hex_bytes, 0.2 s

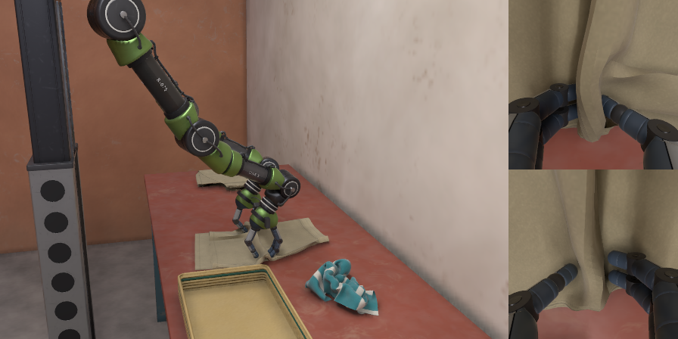R 28 719 1534, 0 100 1, 96 0 28, 32, tips 0 -25 146, 12 24 146, -12 23 147. L -22 719 1717, 0 100 0, -96 0 -28, 7, tips 0 11 141, 12 -14 145, -12 -14 144. Base. Camera 1539, 0 28 96, 100 0 0

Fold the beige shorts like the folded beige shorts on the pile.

800800800800800800D2980088A7DC80077E7E68007867E5800800800800800800E0B80082C8078007C98118007D4801800800800
